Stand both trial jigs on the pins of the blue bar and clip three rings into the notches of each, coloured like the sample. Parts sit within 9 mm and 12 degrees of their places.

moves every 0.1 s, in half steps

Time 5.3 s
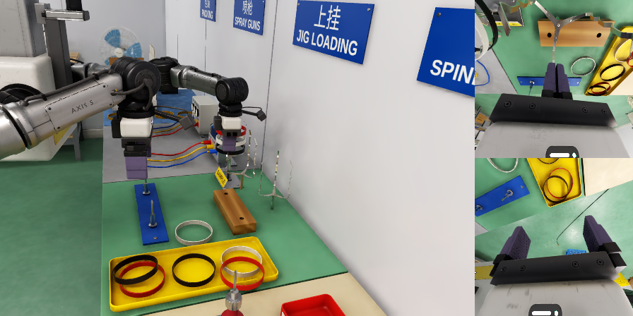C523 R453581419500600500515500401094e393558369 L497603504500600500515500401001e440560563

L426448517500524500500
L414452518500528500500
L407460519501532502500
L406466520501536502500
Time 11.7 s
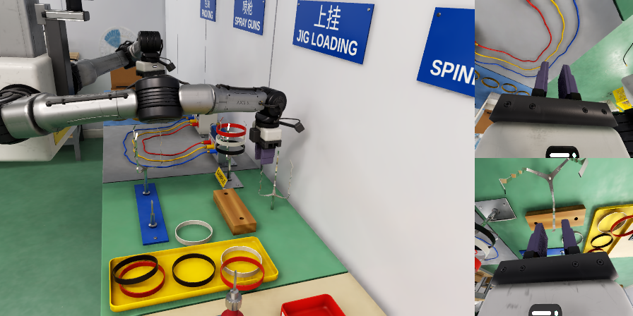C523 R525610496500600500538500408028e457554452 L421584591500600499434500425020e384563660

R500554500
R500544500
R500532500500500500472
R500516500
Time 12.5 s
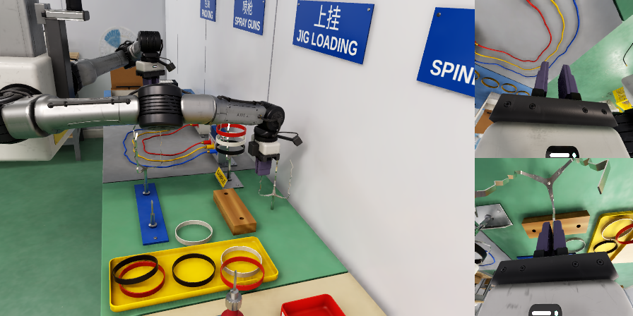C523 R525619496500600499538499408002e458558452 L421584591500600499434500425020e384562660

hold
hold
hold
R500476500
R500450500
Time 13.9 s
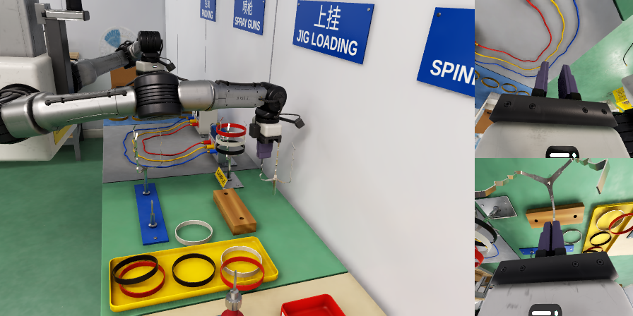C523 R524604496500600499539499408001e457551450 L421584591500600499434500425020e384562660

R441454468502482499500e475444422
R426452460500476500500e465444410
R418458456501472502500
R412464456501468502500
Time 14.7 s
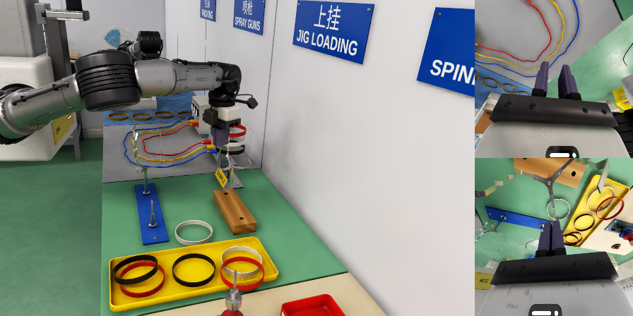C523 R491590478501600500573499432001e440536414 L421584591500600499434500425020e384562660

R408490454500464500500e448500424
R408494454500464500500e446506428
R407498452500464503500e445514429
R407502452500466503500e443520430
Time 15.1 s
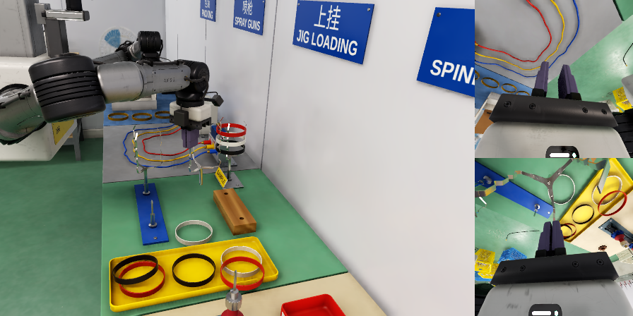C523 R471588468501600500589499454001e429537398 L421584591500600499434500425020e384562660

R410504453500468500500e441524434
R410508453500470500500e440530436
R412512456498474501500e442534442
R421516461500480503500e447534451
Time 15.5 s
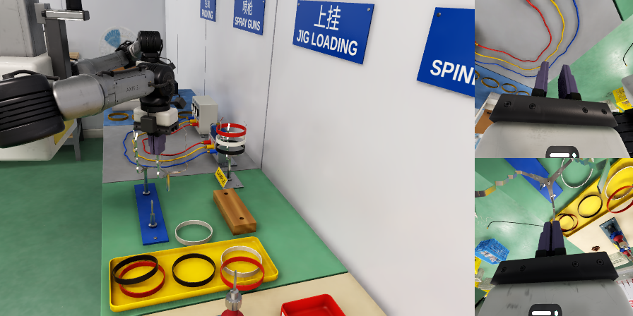C523 R452590458501600500597499474001e416543384 L421584591500600499434500425020e384562660

R446514472500486503500
R476506486
R496500498500498500500
hold
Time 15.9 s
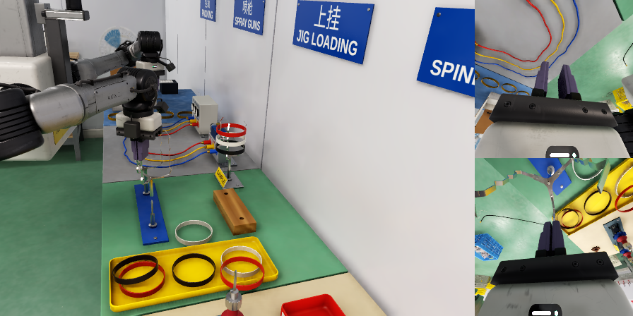C523 R445592454500600500598500480001e411547379 L421584591500600499434500425020e384562660

R500500500
R500504500
R501510502498500501500
R500516503
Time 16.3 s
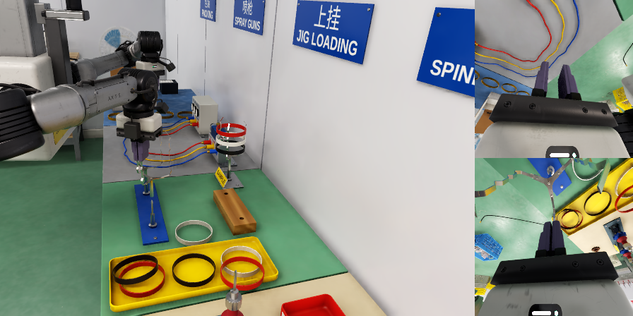C523 R445593454500600500598500480001e412547380 L421584591500600499434500425020e384562660

R498520501
R500524500
R500526500
R500532500
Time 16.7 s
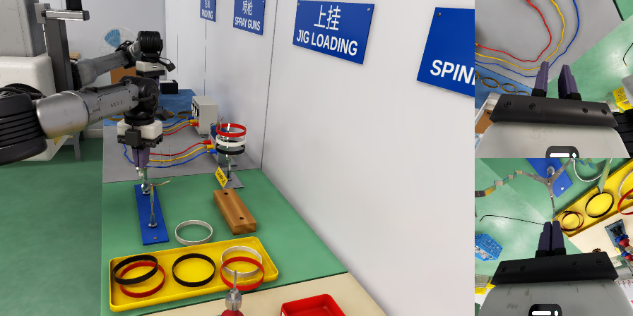C523 R445597455500600500598500480001e412549380 L421584591500600499434500425020e384562660

R500540500
R500542500
R500534500
R500520500
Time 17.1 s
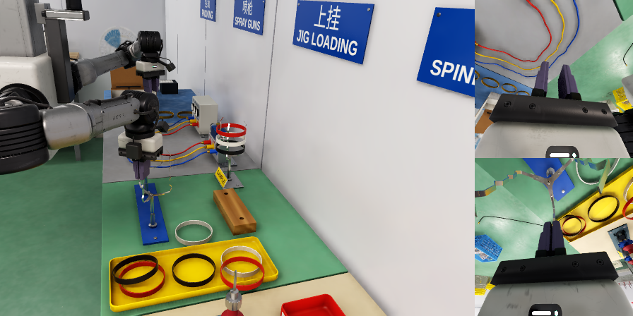C523 R445606455500600500598500480001e414552380 L421584591500600499434500425020e384562660

hold
hold
hold
R500500500500500500519
hold
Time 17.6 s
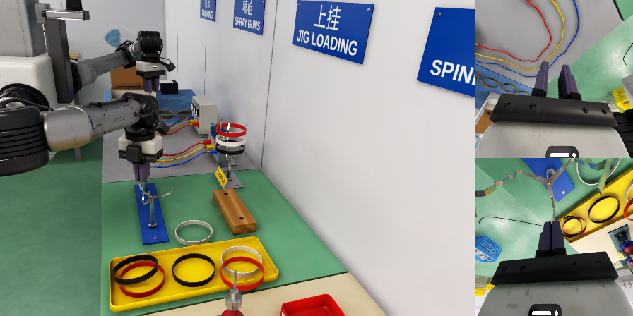C523 R444607455500600500598500480001e414553379 L421584591500600499434500425020e384562660

hold
hold
hold
hold
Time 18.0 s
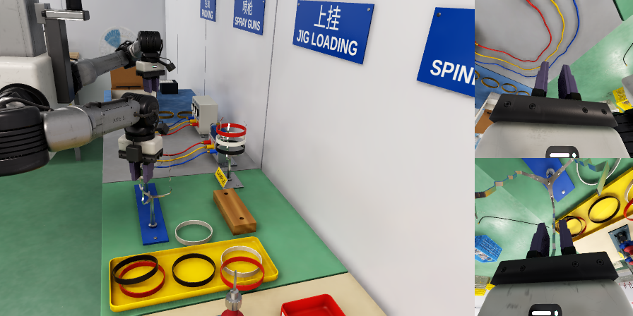C523 R444607455500600500598500480020e414553379 L421584591500600499434500425020e384562660

R500494500
R500464500
R502432499500500500496e488470502
R505416488
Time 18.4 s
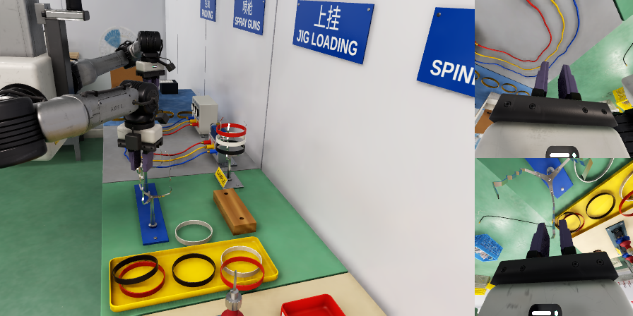C523 R445599454500600500598500480020e412550380 L421584591500600499434500425020e384562660

R512422470
R521458444497500500500
R530502423496500501500
R531540418494500502500
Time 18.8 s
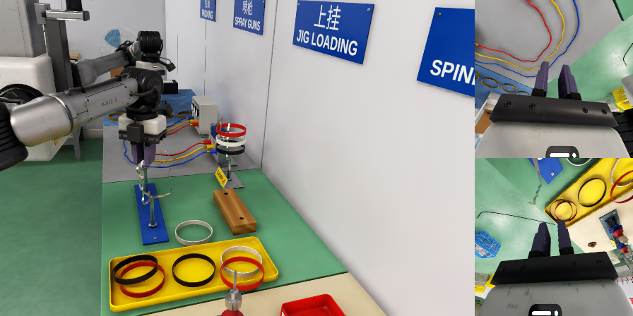C523 R449590444500600498598500480016e406552375 L421584591500600499434500425020e384562660

R528562423494500502500
R525578433493502501500
R523586440493502501500
R521590447493500501500e484526490
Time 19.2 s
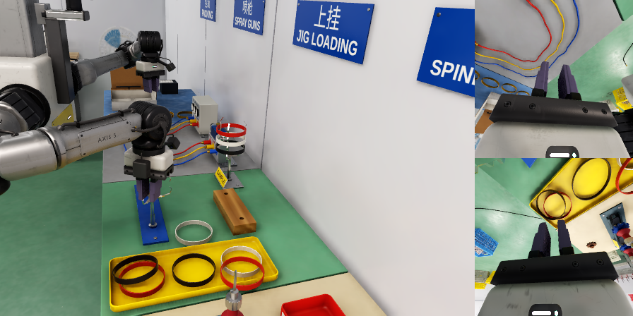C523 R455608427498600494598501479016e400561371 L421584591500600499434500425020e384562660

R519592454493500501500e492524494
R517594458494500499500e497530497
R512594461496500501500 L500500500
R510586468496500501500
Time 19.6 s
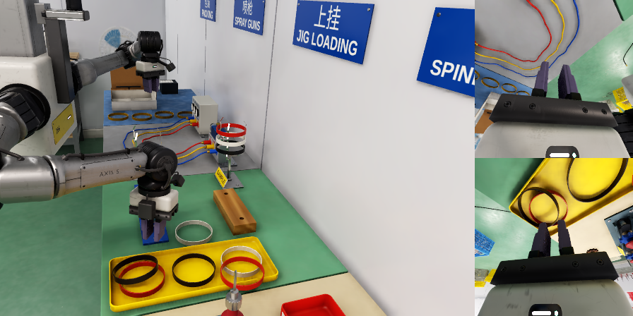C523 R459628418497599490598501479016e399567370 L421584591500600499434500425020e384562660

R509574477
R507544486499502498500
hold
R499500498499500498500
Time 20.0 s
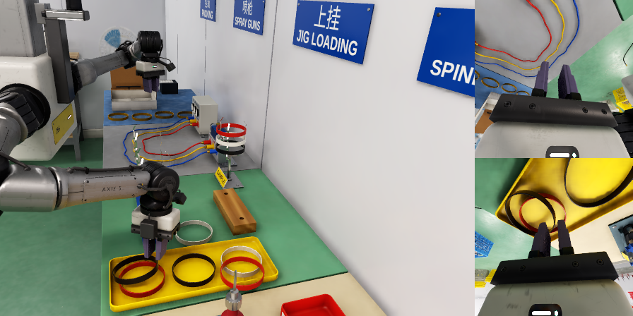C523 R460635416497599489598500479016e400569371 L421584591500600499434500425020e384562660

hold
hold
R500522500
R499546496
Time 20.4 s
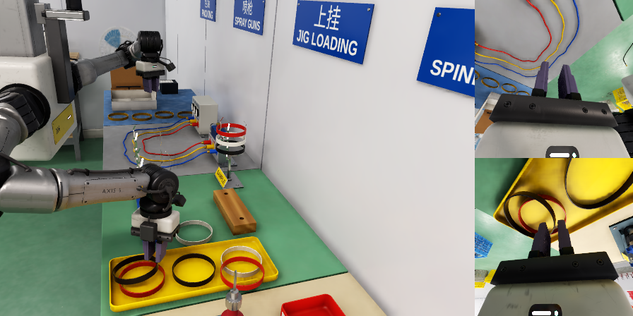C523 R460637416498599488598500479016e400569371 L421584591500600499434500425020e384562660

R498552494
R499542496500500500484
R500526497
R499512498
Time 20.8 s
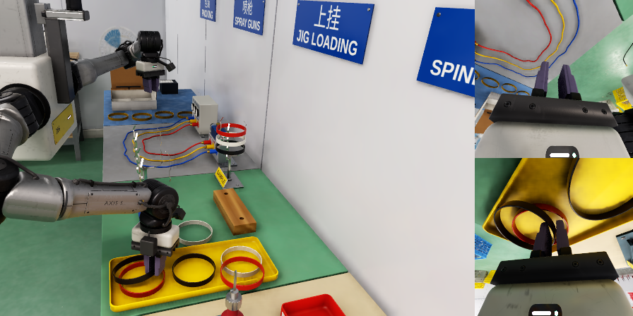C523 R459646415498599488598500479008e402571371 L421584591500600499434500425020e384562660

R500504500
hold
hold
hold
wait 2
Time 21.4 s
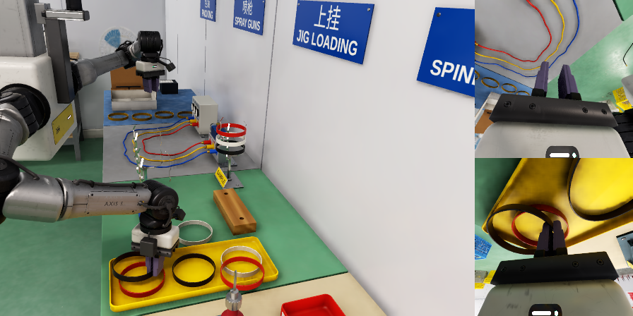C523 R459647415498599488598500479004e402571371 L421584591500600499434500425020e384562660

R500462500
R500424500500502500500
R498404501503506500500
R499400506503508500500
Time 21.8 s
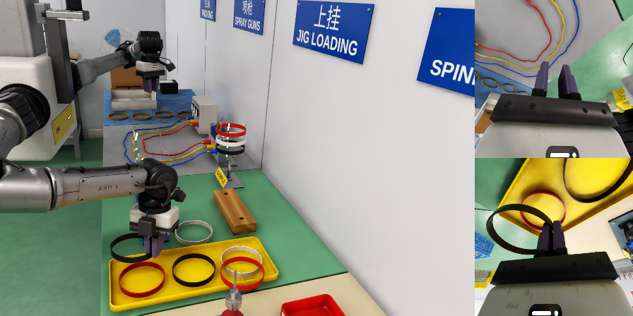C523 R459631415498599489597500476004e399569370 L421584591500600499434500425020e384562660

R499398511502508499500
R495398517502510499500
R495400522503510500500
R496402529503512500500
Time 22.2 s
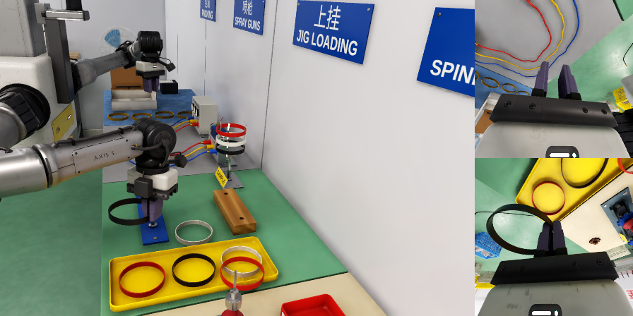C523 R459611418498600491596499470004e397566370 L421584591500600499434500425020e384562660

R493404539503512500500
R490408547503512500500
R488416559503512500500
R488424567502514499500e537452524
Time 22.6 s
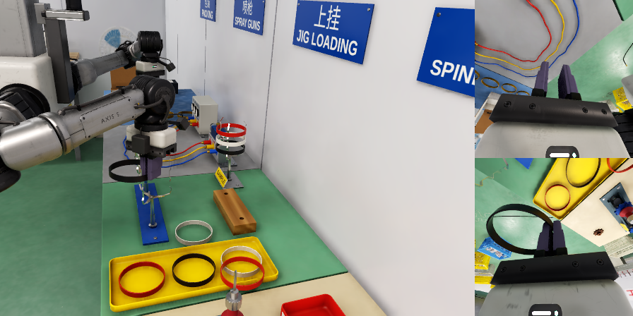C523 R456589430498600493592499461004e403560373 L421584591500600499434500425020e384562660

R485434577502514499500e541450528
R483444584504514499500e543450534
R482458592504512499500e547450539
R482470598504512499500e550450545
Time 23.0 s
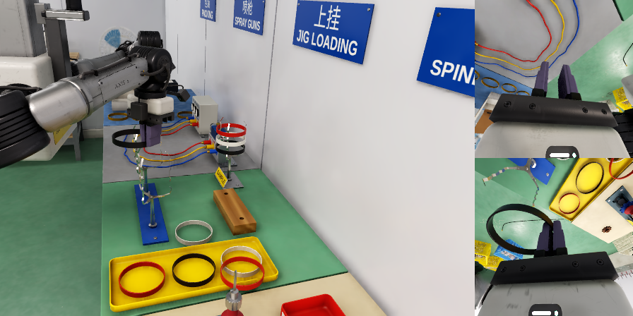C523 R452578449499600495587499452004e412549380 L421584591500600499434500425020e384562660

R481482600504514499500e551454549
R480494602504514499500e551456556
R480504602504512499500e553460562
R480512602504512499500e553462568
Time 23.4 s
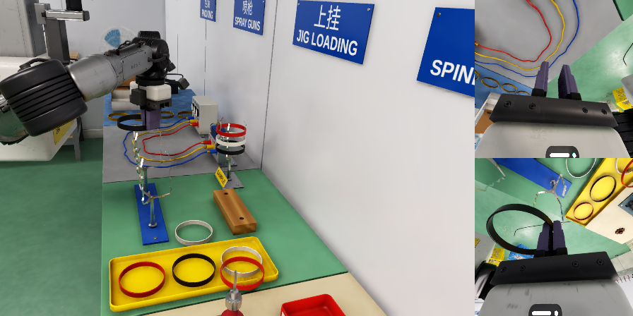C523 R448577471499600497582499443004e424539392 L421584591500600499434500425020e384562660

R481520600504512499500e552466573
R481528600503510500500
R482536598503510500500
R484540594503508497500
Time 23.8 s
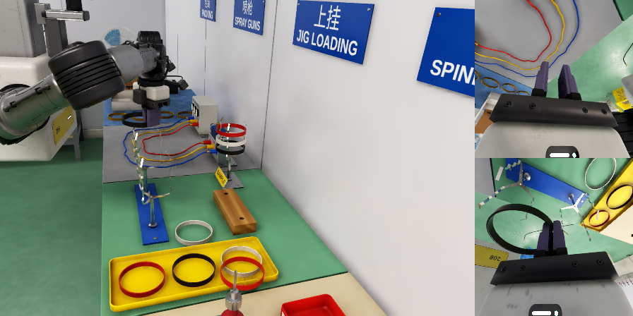C523 R443583492499600498577500436004e435533409 L421584591500600499434500425020e384562660

R486540581503506497500
R488536564504506499500e531494563
R494522536
hold
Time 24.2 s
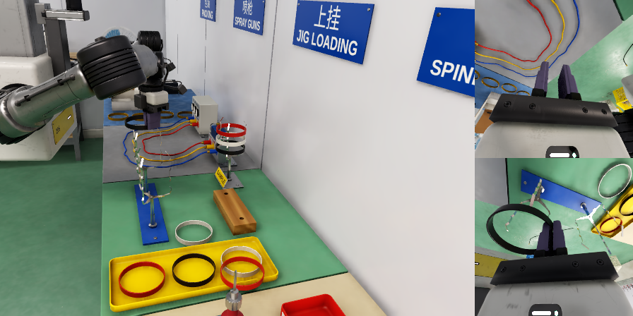C523 R441589503500600500575500434004e442531422 L421584591500600499434500425020e384562660

R501502502
hold
R500502500
R499512498498500501500
